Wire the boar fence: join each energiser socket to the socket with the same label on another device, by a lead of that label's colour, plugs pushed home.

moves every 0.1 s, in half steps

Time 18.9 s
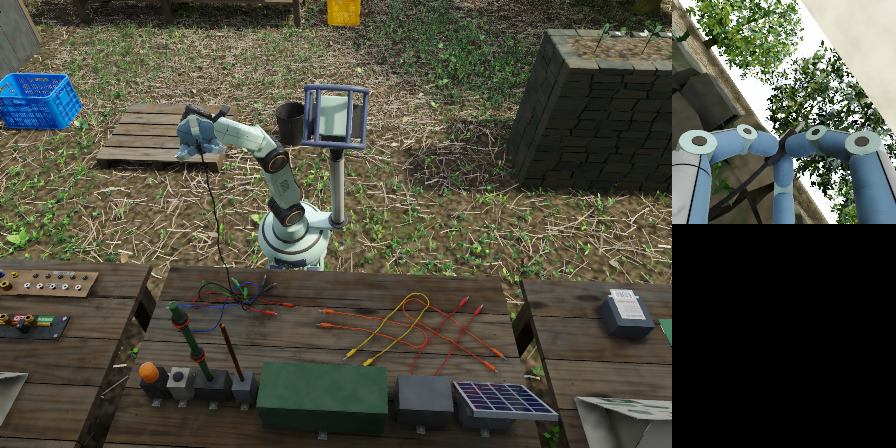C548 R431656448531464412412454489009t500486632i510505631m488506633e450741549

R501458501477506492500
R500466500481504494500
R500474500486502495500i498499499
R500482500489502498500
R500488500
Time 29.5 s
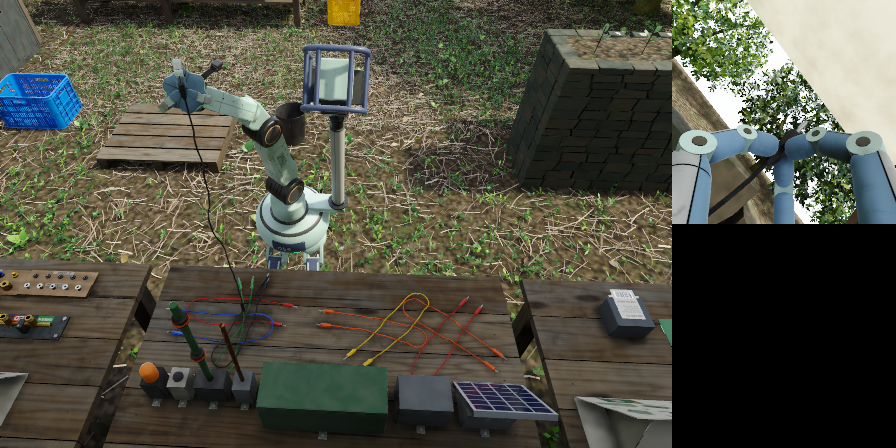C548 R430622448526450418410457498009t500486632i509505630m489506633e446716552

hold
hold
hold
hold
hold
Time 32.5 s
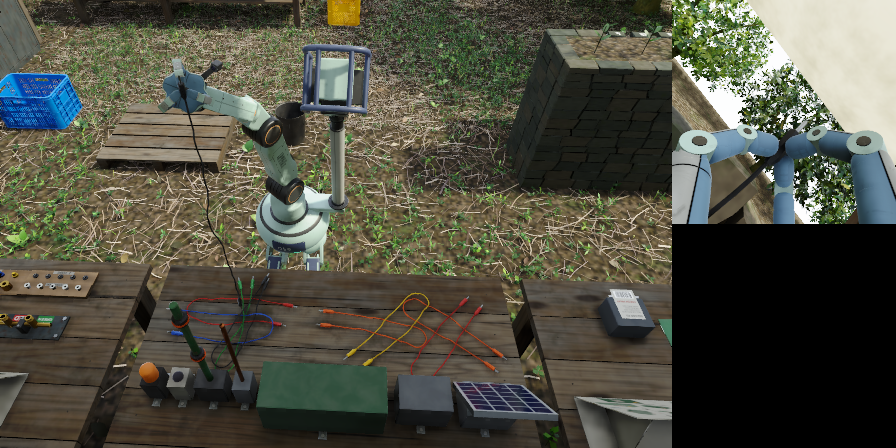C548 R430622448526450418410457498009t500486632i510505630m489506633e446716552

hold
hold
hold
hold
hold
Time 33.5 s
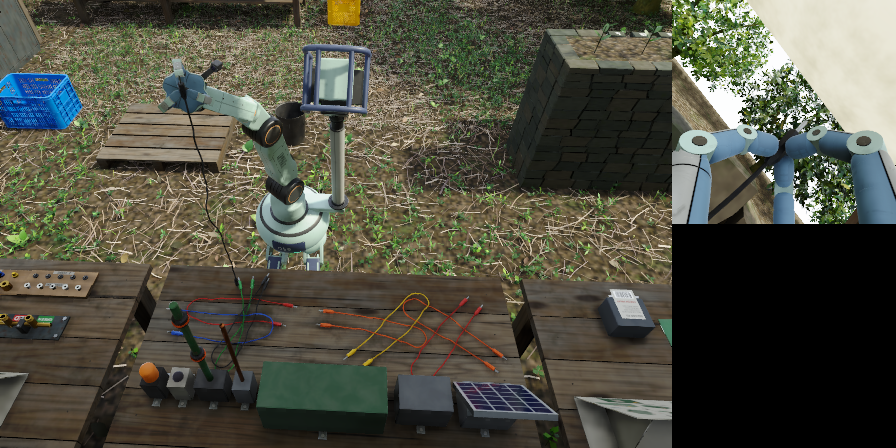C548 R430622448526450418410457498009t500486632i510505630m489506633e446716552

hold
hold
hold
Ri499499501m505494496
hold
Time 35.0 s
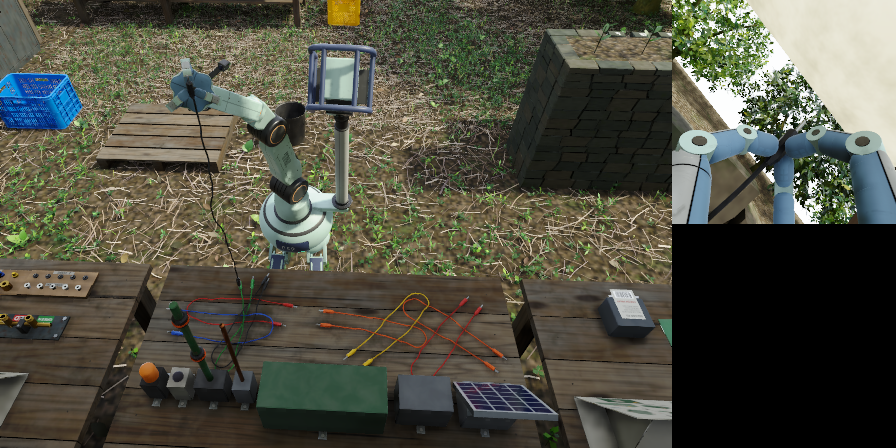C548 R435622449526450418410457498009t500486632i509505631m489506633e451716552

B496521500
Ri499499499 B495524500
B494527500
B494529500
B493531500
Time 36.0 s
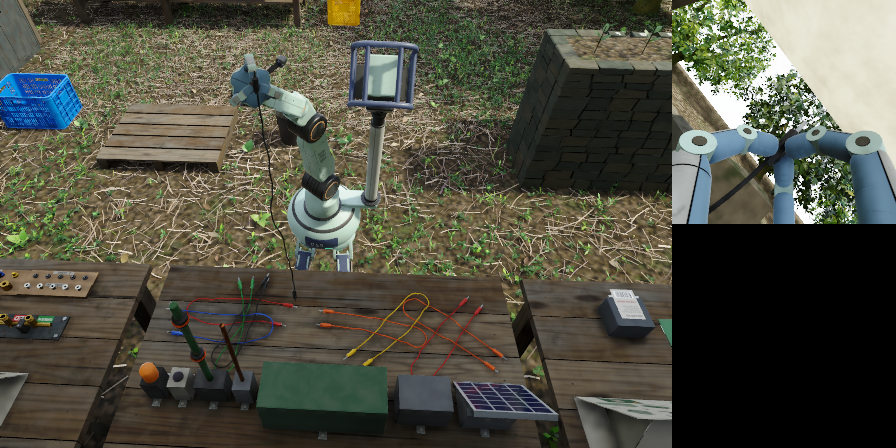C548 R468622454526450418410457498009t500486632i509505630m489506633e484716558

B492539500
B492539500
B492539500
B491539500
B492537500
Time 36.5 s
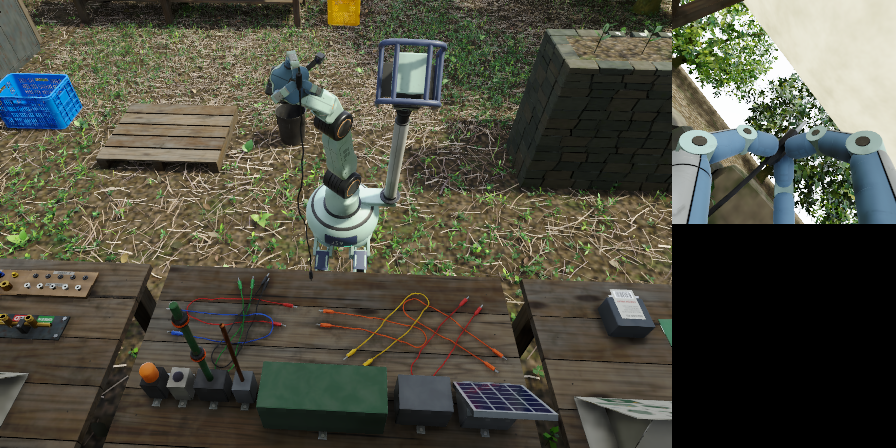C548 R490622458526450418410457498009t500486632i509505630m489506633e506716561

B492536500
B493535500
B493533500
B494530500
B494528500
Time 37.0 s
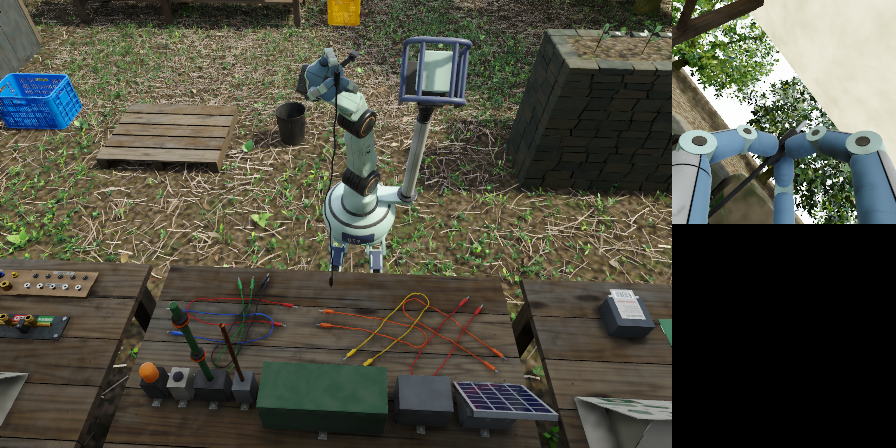C548 R509622461526450418410457498009t500486632i509505630m489506633e525716564

B494526500
B495523500
B496520500
B496517500
B497514500
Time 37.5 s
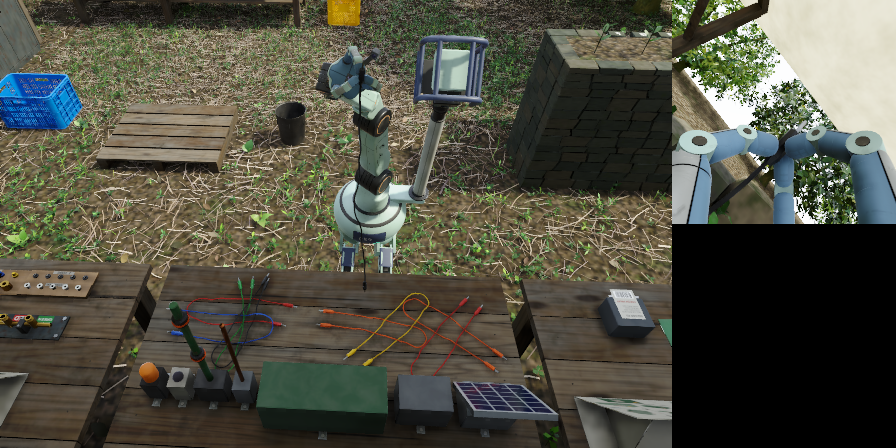C548 R521622462526450418410457498009t500486632i509505630m489506633e537716566

B498510500
B499507500
hold
hold
hold
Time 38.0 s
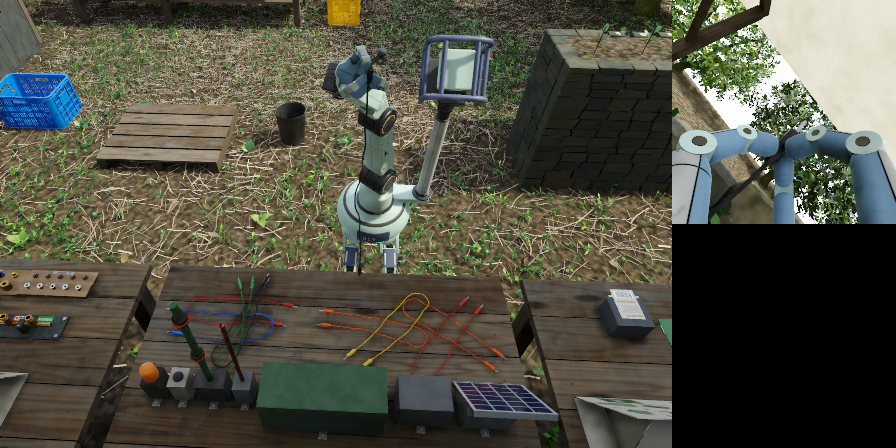C548 R524622463526450418410457498009t500486632i509505630m489506633e540716566

hold
hold
hold
hold
hold
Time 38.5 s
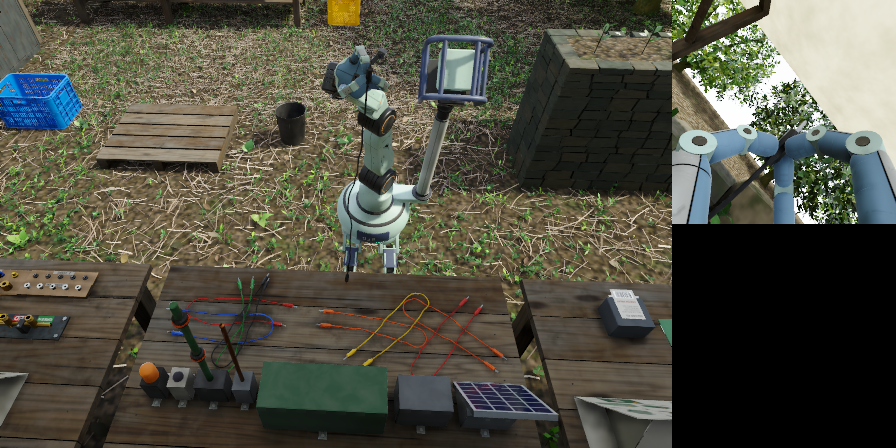C548 R524622463526450418410457498009t500486632i509505630m489506633e540716566

hold
hold
R500502500
R500510497e500510497
R500526497e500528494
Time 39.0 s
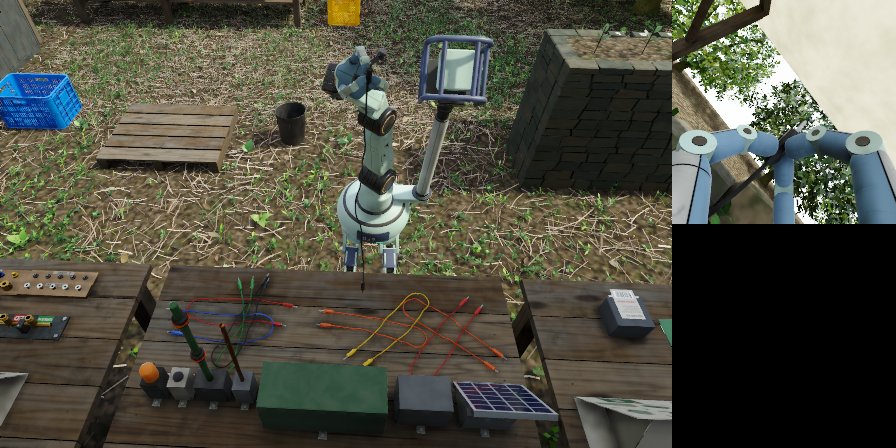C548 R524623463526450418410457498009t500486632i509505630m489506633e540717566

R498542496e503542494
R500552497e511544500
R501552499e514542502
R503548500e511542500
R501540501e504544493
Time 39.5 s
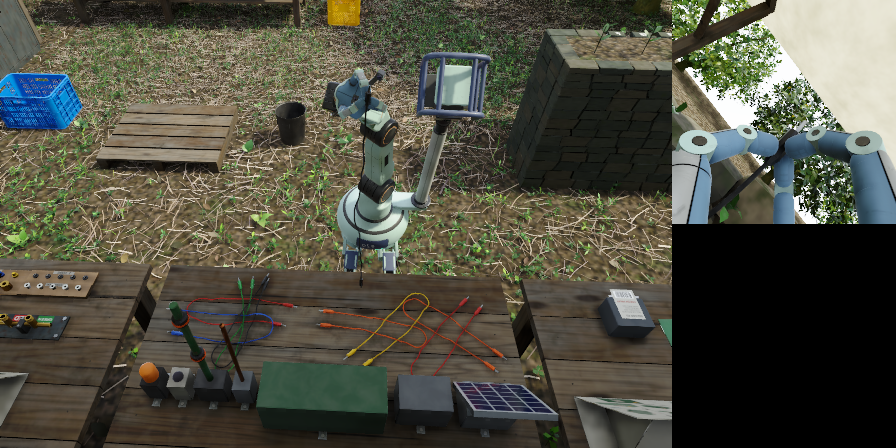C548 R524637462526450418410457498009t500486632i509505630m489506633e543728566

R501536501e502546489
R501538501e505544491
R500540503e508542494
R500532506e502540491
R502518504e497532489
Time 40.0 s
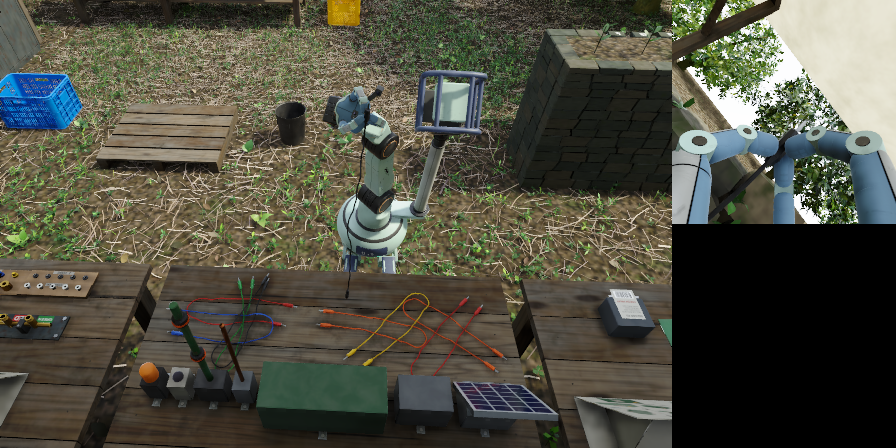C548 R524647463526450418410457498009t500486632i509505630m489506633e544740564

R500504503
hold
hold
hold
hold
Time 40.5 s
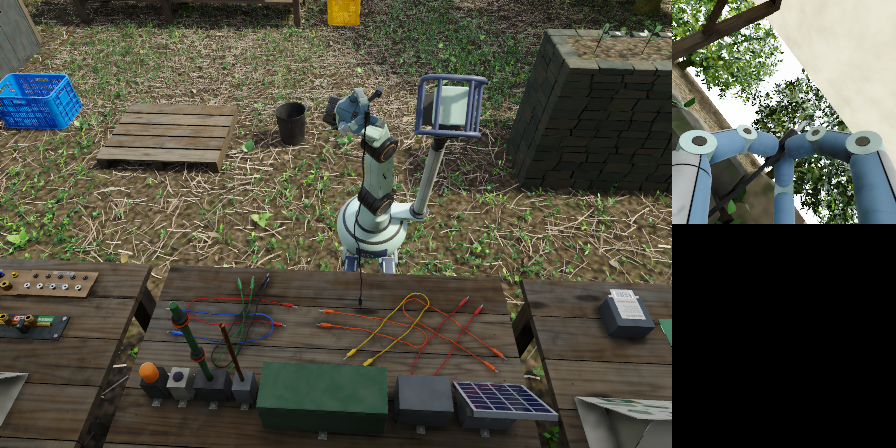C548 R524647463526450418410457498009t500486632i509504630m489506633e543742563

hold
hold
hold
R506510500504496501500
R513520501509490502500
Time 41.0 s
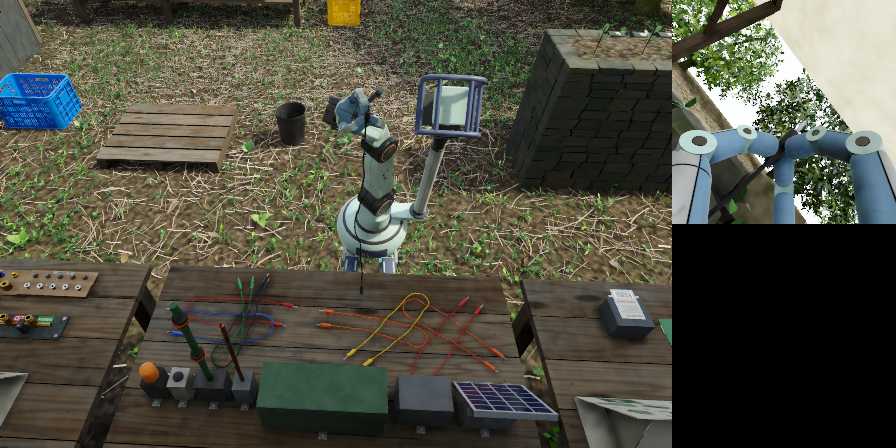C548 R524648463526450418410457497009t500486632i509504630m489506633e544742563

R521532503512484505500
R527546503516478506500
R538560503522470509500i498499499
R545574501526466513500t500507496i497498498m507494495
R552586499528462517500t500507495i496498497m507493494
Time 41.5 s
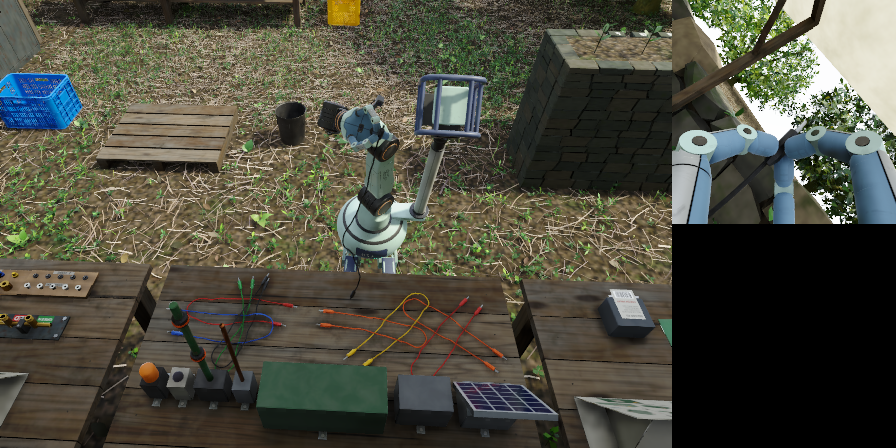C548 R533660464546464419416453473009t500486632i509504630m489506633e545741564

R561594499529458521500t500508495m508492494
R564600496529458524500m508492493
R568604494528460526500i498499500
R572604493527464530500
R570604492525468532500i500500501
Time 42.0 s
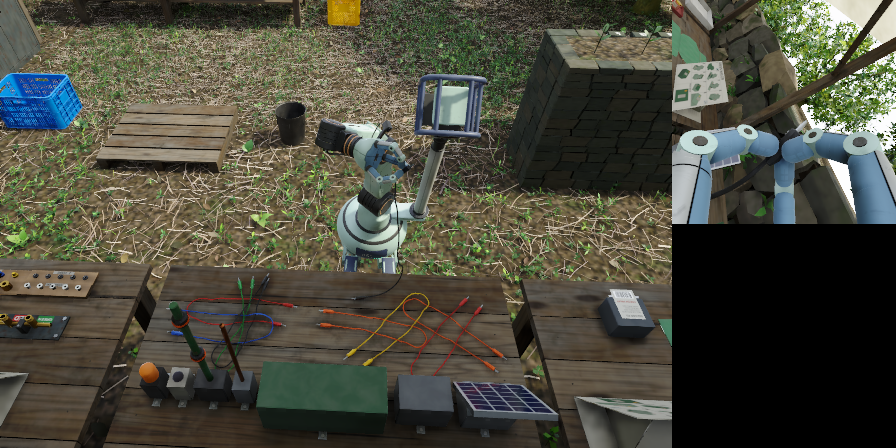C548 R553690464579499439447450432007t500486632i507503628m489507633e542742561

R572606490522472532500
R572604487522474532500
R573604486523478534500
R569604482520482535500t499508494i501500502
R569604482518486536500
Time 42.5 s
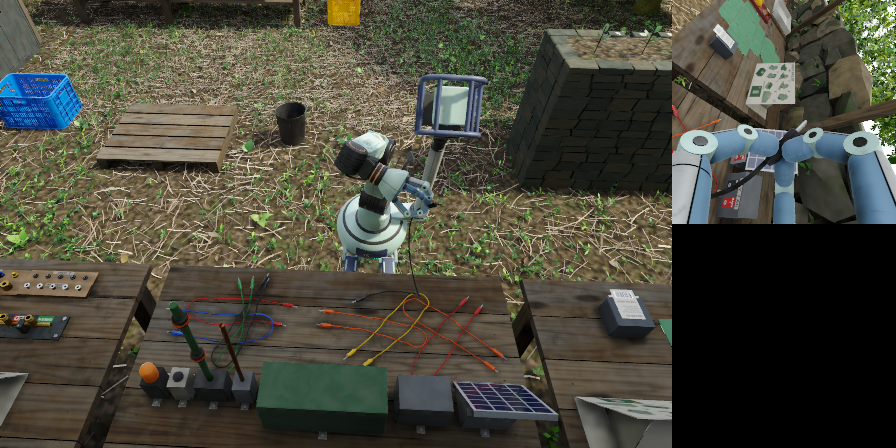C548 R573720462585534461479453414007t500486632i507503628m489507633e543744557

R567604480519492539500
R566606476519496539500
R561606472517500538500i501501502m508491492
R557608465516502536500
R551610460515506533500
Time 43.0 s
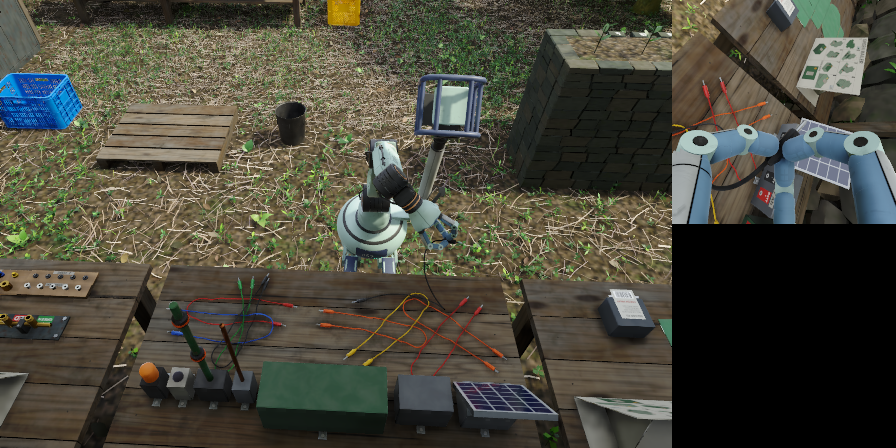C548 R590750456569567471497463407007t500486632i508504629m489507633e547745553

R539610452512518522500
R525610449508530512500
R509608449505542507500
R494604448502552504500
R481596450500556500500
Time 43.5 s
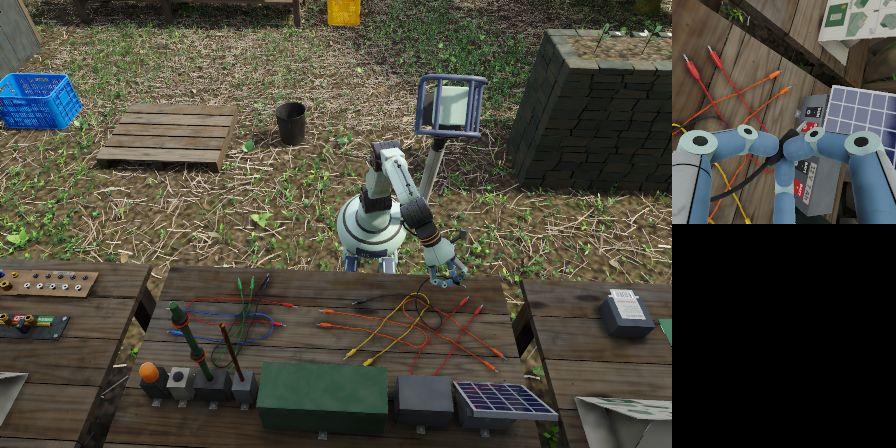C548 R596780442549577459474468409008t500486632i508504629m489507633e549745552

R471588454499556499500
R466586457499558499500
R462582459500558500500
R460578461500556500500t499508493i501501502m507490492
R460574463500554500500
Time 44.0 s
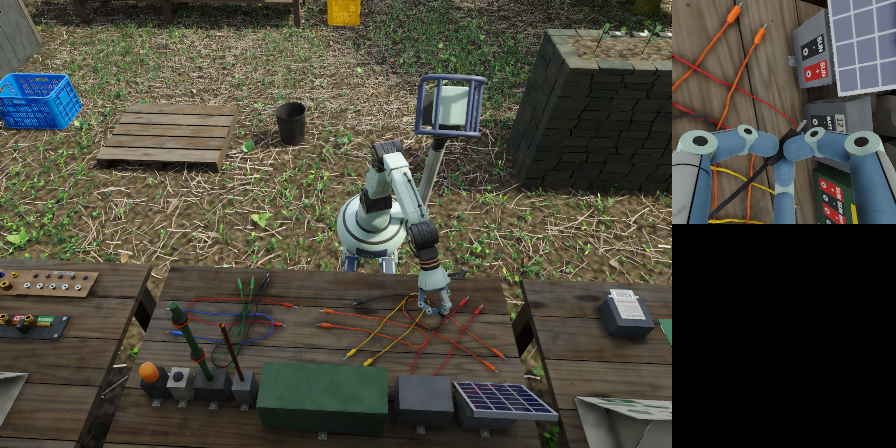C548 R588803430523577440433468433008t500486632i508504629m489507633e551746551

R461564469500546500500
R464558475497540500500
R468550479497534500500
R474540481500528500500
R480526487500520500500t500506495m506492493
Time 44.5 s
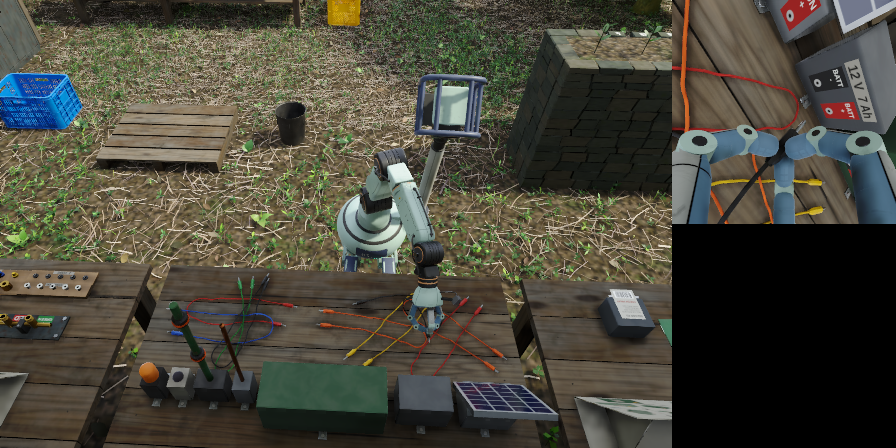C548 R579818423501577436414468460009t500486632i509505630m489506633e553750544

R487516491500512500500t500505497i501501502m505493495
R493508496t500505496
Rm506493494
Rt500506496i500500501
hold
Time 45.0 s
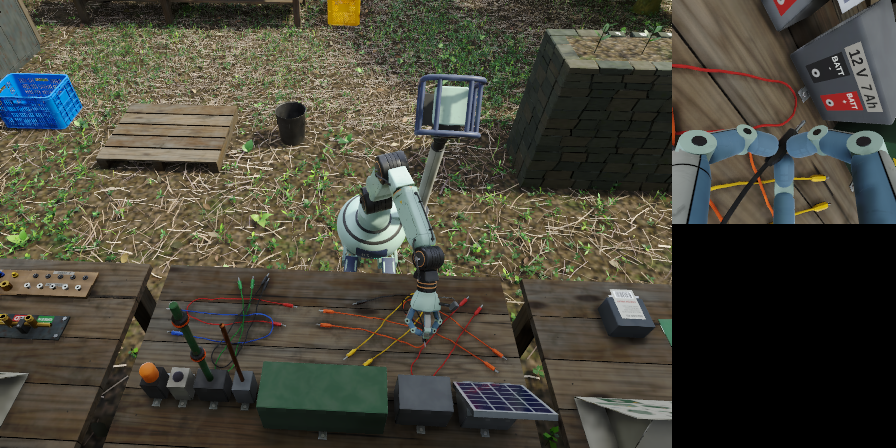C548 R577820421498577436412468465010t500486632i510506632m489506632e554750542

hold
hold
R502512489500502503500i499499499m505493495
R506526473499502507500
R510534454496502513500
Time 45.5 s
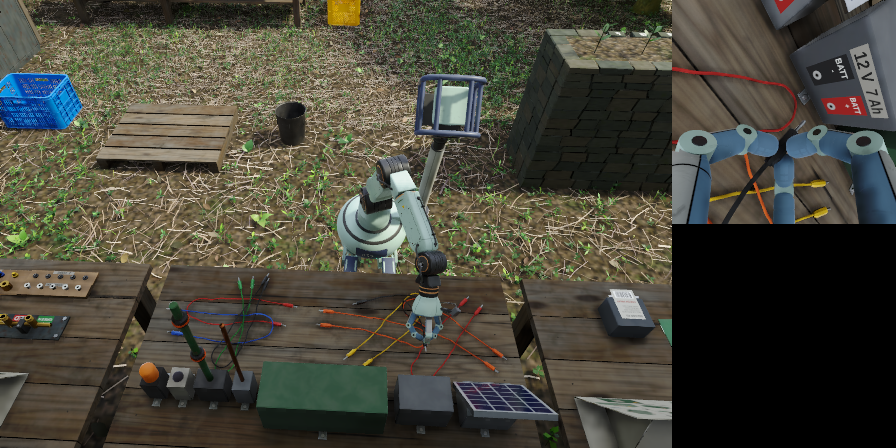C548 R578823417495576435413465466010t500486632i510505631m489506632e555752539

R510536442494502519500
R510536436492502523500m506493495
R509532435493502526500i497498499m507493494
R504528446494504521500t500508495i496498498m508492493
R501526457495502514500
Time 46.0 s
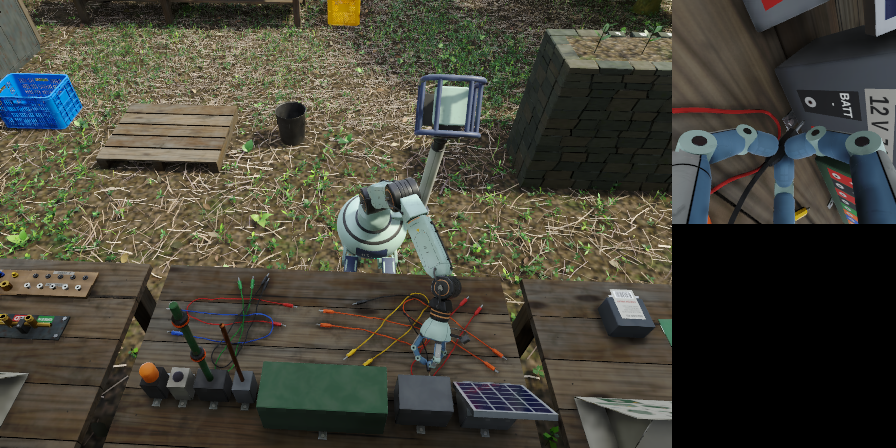C548 R580832401479570431421447470009t500486632i509504630m489506633e563765524

R500518470t500507495i498499499m507493494
R498512482t500505496i501500501m505493495
R500506492499500501500t500506496
hold
hold
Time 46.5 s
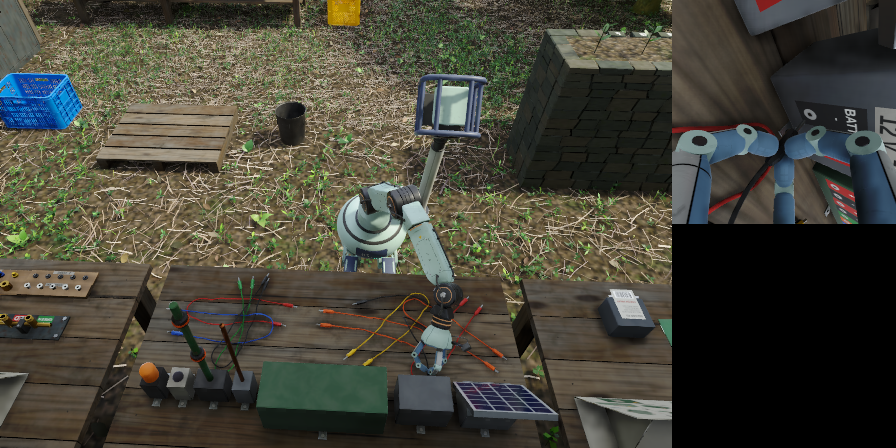C548 R580834398477568431422445471009t500486632i509504630m489507633e564770520

hold
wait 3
R497500497501500499500
R497498492506500500500
R500498489507500501500
R501498490506500500500
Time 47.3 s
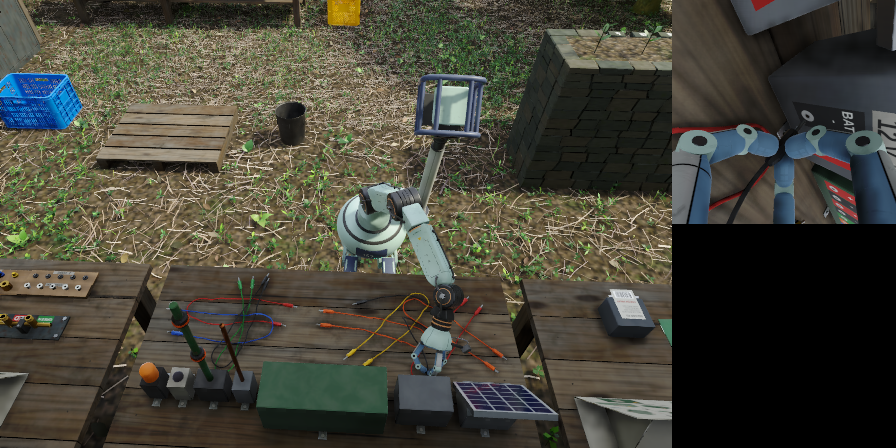C548 R580834397477571433422445469009t500486632i510505631m489506633e565772518

R500498494
R498500493
R498500493501500499500
R500500492
R498500490
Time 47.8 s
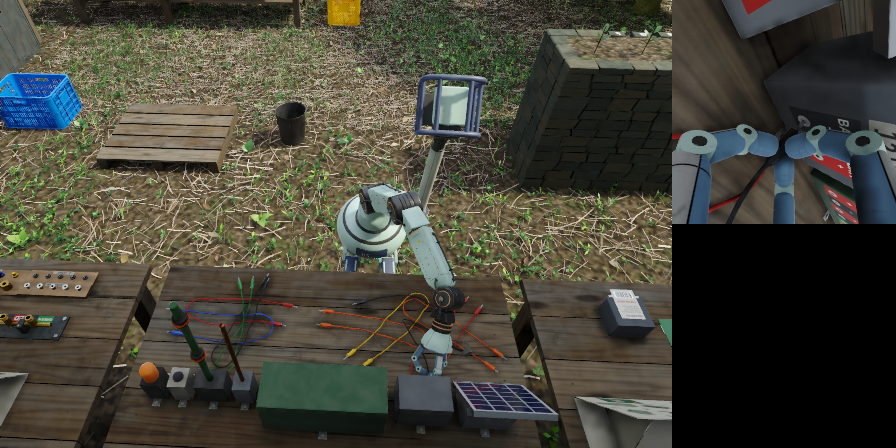C548 R580834395478572434421447468009t500486632i510505631m489506633e565774517

R500500489
R500500489
R498500490i498500499m506494495
Ri497499498m507493494
Rt500507495i496498498m508493494
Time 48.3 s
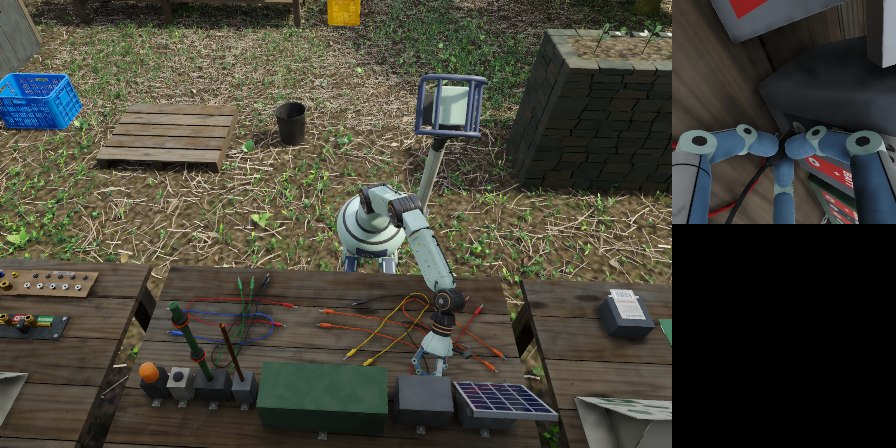C548 R580834393478572434421447468009t500486632i509505630m489506632e565776515

Rt500508495i496498498m508492493
Rt500506496i499499500m506493495
Rt500505496i501500501m505494495
hold
R501500499t500503498m503497498
R500500497t500500501i499500500m500500501
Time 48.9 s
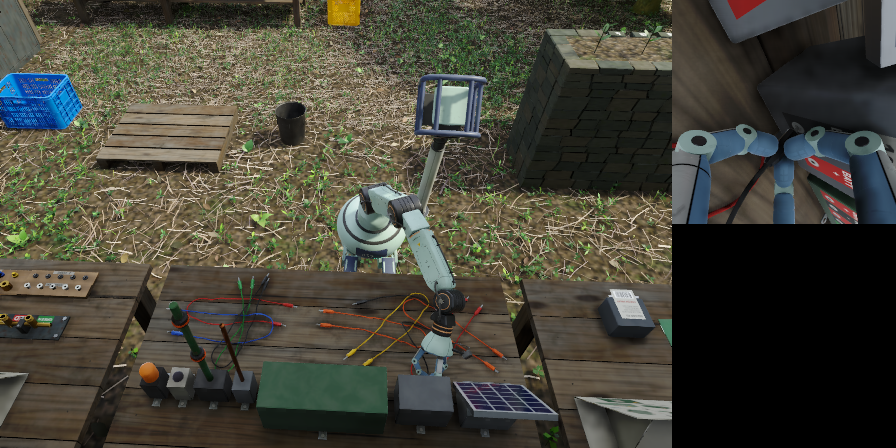C548 R580834392478572434421447468009t500485632i509504630m489506632e565776515

R500500500499500501500t500498500i502501500m498501500
R499502507493498502500t500497500m498501500
R499504516483494503500
R500506527475492504500
R503506530475492501500t500501500i502502501m498501500
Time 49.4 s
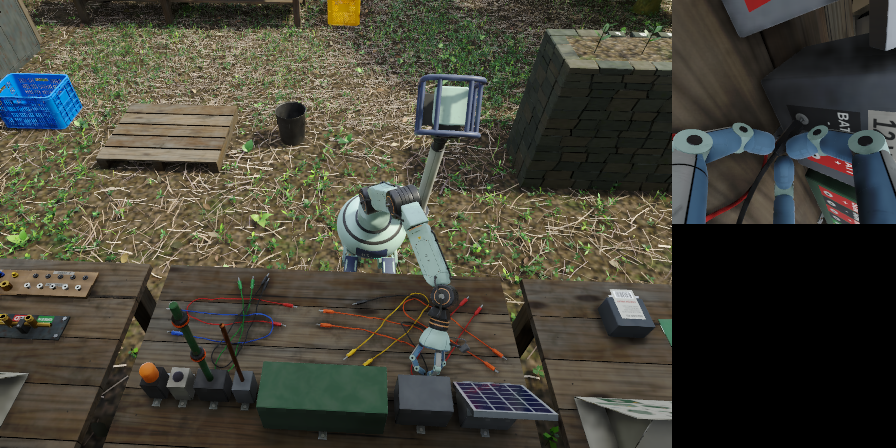C548 R579834396480561424424441473014t500482632i510505630m487508633e563769520

R504506522480492501500t500501501i502502503m501500500
R502504513489494500500t500505501i498500503m504497500
R502502507t500505500i498499502m504497500
Rt500505500i496498501m504497500
R501500499t500505500i496497500m505498500
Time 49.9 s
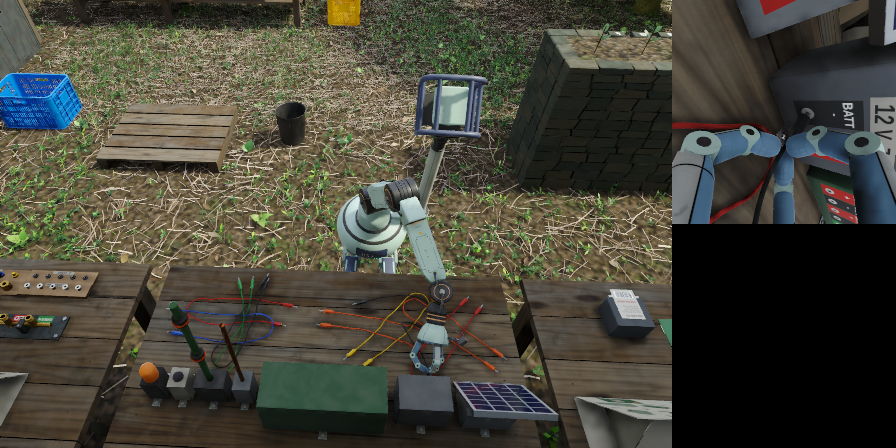C548 R580835399483556419425439475006t500488632i509505633m490505633e562765524

R500500497t500504500i496497500m505498500
R498500496t500505500i495497500m505498500
Rt500505500i495497499m505497499
R498500493t500500499i494497499m501499499
R500500489t500499499i494496498
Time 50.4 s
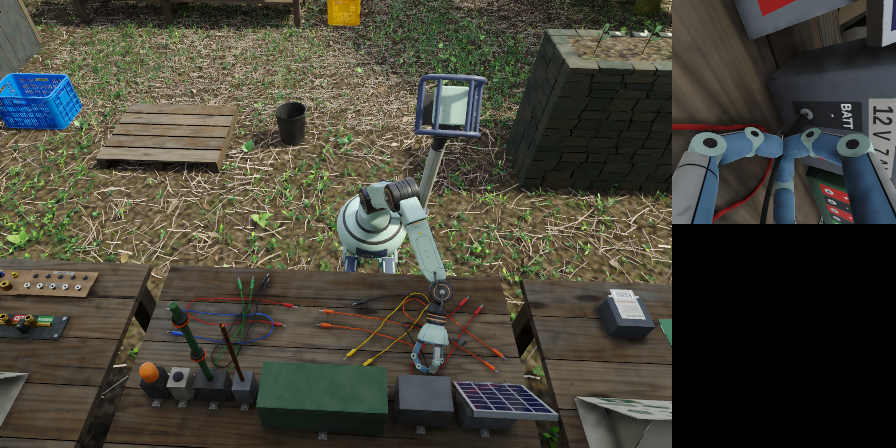C548 R580835398483556419425439475000t500490633i505503634m492504634e562765524

R498500485t500506496i492495493m509495493
R496500480t500512492i487493487m516492488
R496502478t500516490i484491484m521491484
R496502475
R496504475
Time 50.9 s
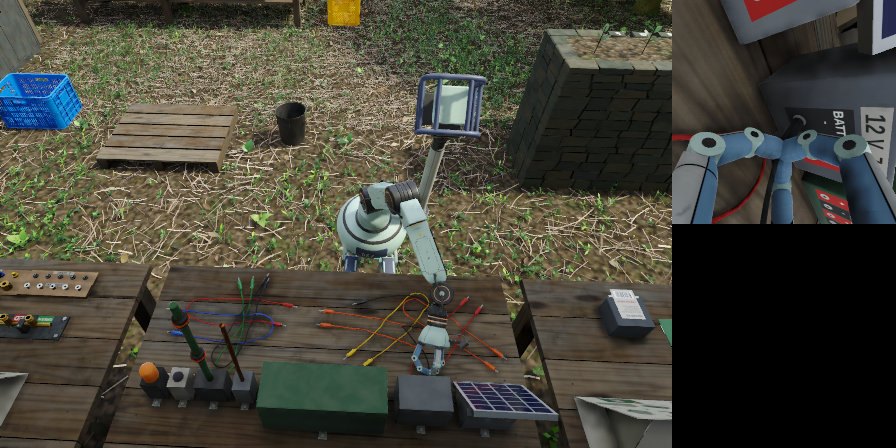C548 R580834396483556419425439475000t500491632i503501631m492502632e562767522

R495508476i485491485
Rt500514491
hold
hold
hold
Ri485491486
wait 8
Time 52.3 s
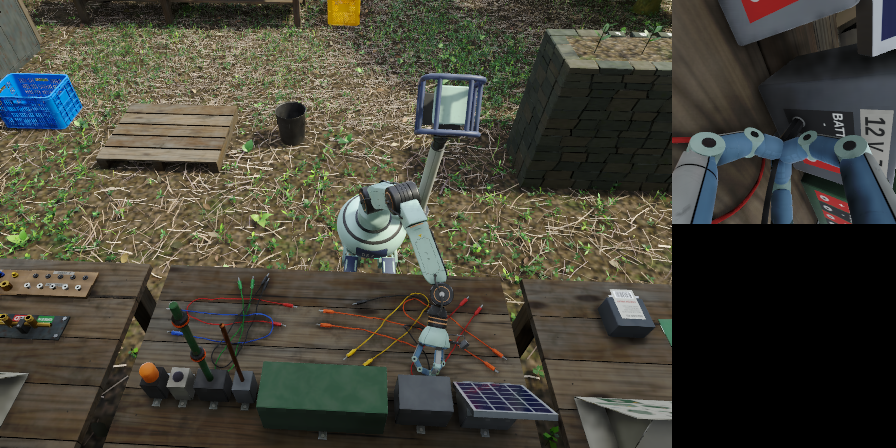C548 R580834395483556419425439475000t500492632i502502631m491502631e563768522

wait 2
R494508486t500512492i487492488m518493487
R494508492t500505496i497497494m509498494
R496506496t500496500i508504500m499504500
R497502497t500494501i510505502m496505501
R500496500t500489502i514507503m492508502
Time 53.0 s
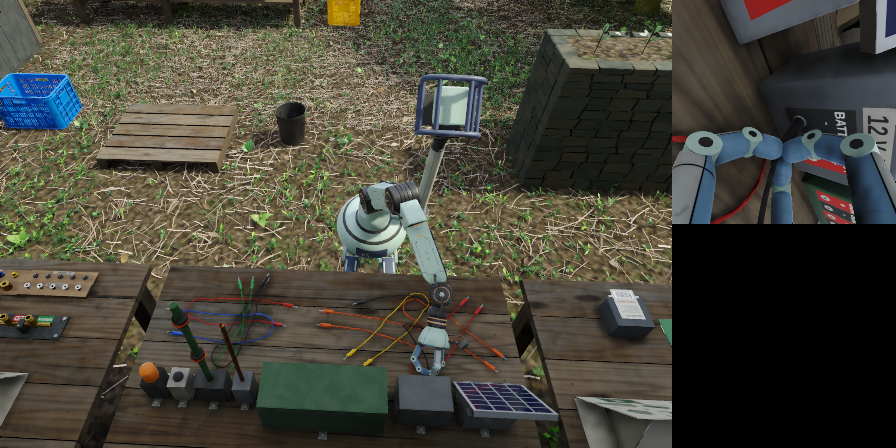C548 R580834395483556419425439475004t500489631i507505630m490504631e562767522

R502490504t500491502i509504502m493507502
R501482514501502499500t500490501i509505501m492505501
R500476524504506498500t500495500i505503500
R487470534507516495500t500498500m497501500
R471466544511526491500m499500500
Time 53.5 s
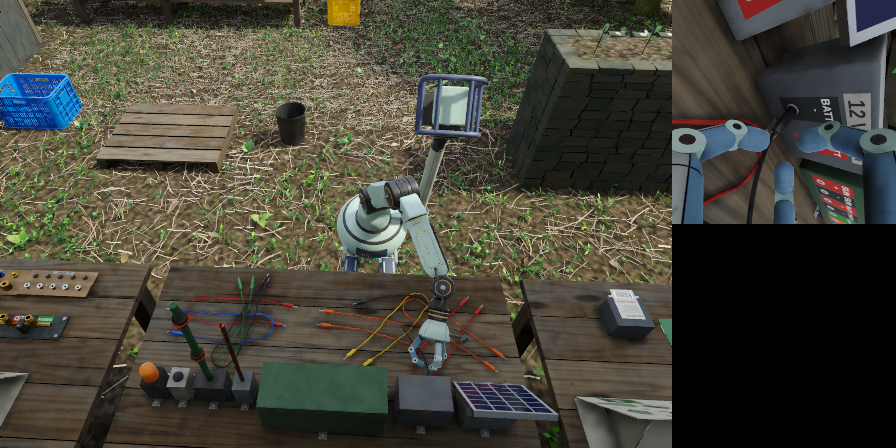C548 R579829400479558421422441478028t500477633i519511633m481511633e562763526

R443470556515536487500t500501500
R417476560518544484500
R399486559518546481500
R392498555516544480500
R386512550515544478500
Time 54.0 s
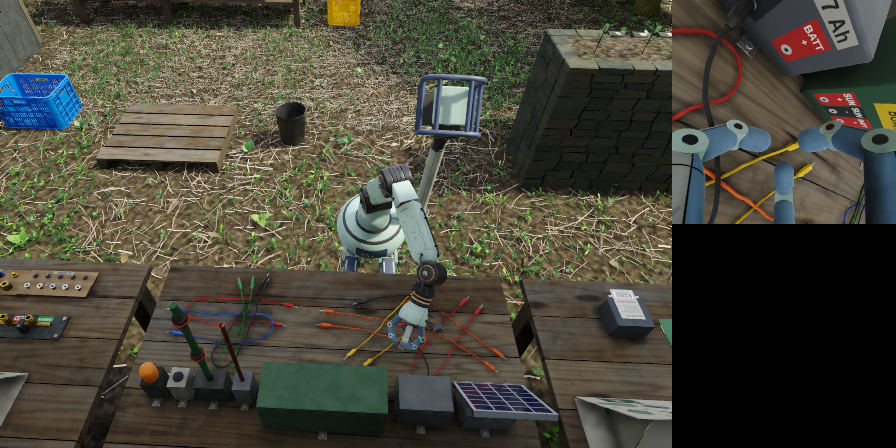C548 R556824416463573442410456502028t500478633i519511633m481511633e556757533

R386520544512544478500
R399530532511542480500
R415536522508538480500
R434540510505530486500
R449540502504524490500
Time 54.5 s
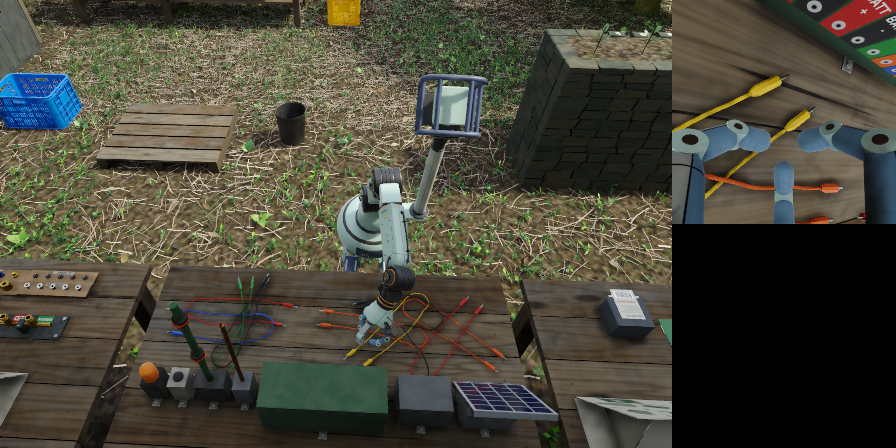C548 R530833423461584463409472532028t500478633i519511633m481511633e548758530

R470532497503514494500
R483524495
R493512496
R499504499500500500500
hold
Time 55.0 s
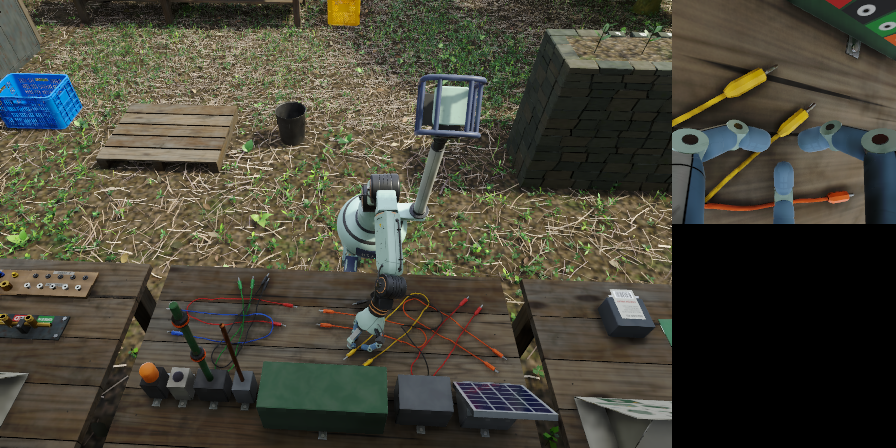C548 R525838422461586467411474537028t500478633i519511633m481511633e547761527

hold
R494500492t500504500i496498500m504498500
R487500485t500502499i497498499m503498499
R482506481497500500500t500503500i497498500m503498500
R482510481t500502499i498499499m503499499
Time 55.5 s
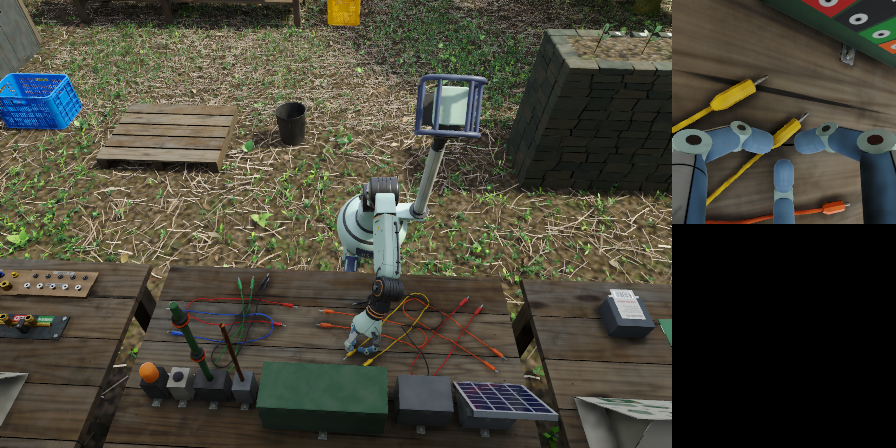C548 R523839419461586466411474537022t500481632i516509632m484509632e546763525

R488514486t500501500i499500500m501500500
R494516492t500501499i497498499m503498499
R499516499t500500501i500500501m500500501
R500516500t500504501i496498501m504498501
R500514500i497498501m504498501
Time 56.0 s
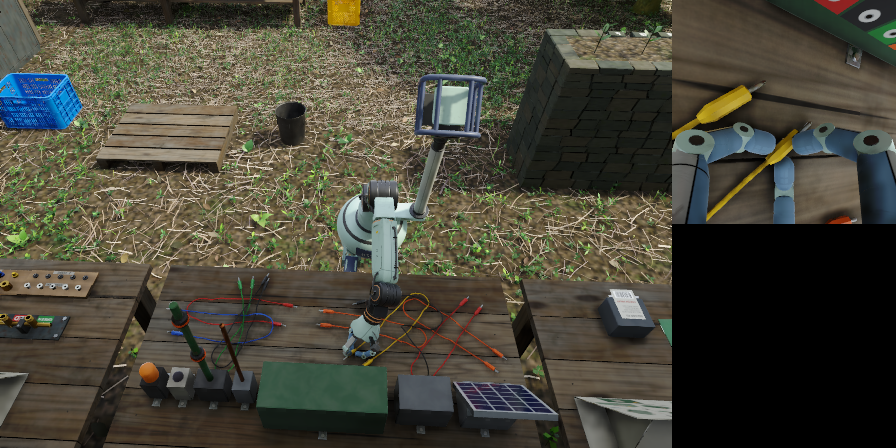C548 R521843418461585466411474537016t500484633i514508633m487508633e546765523

R500514500t500505500i496497500
R500514500t500502500i500500499m500499500
R500516500t500501499i496498498m503497498
Rt500502498i494497497m504496496
hold
Ri496498499
hold
R499506499
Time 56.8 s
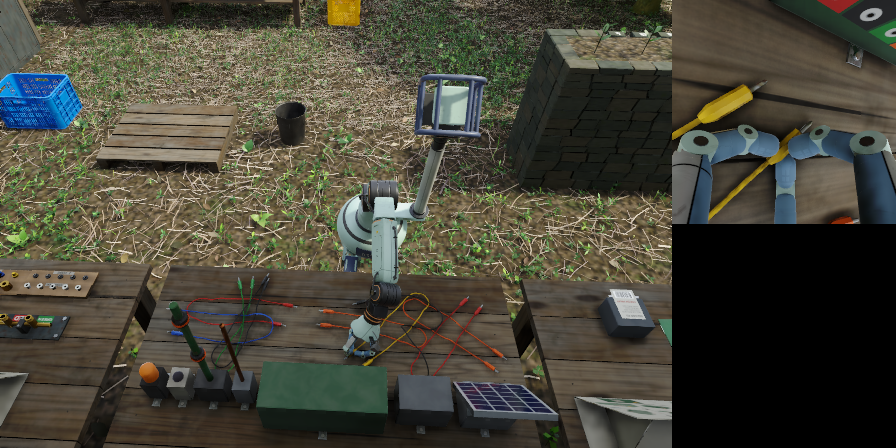C548 R522843418461585465411475538011t500486632i511507630m489508632e546765523

R500496500
R500484500i499500501
R500476500t500503498m504495497
R500468500i499500501m505495496
R500464500
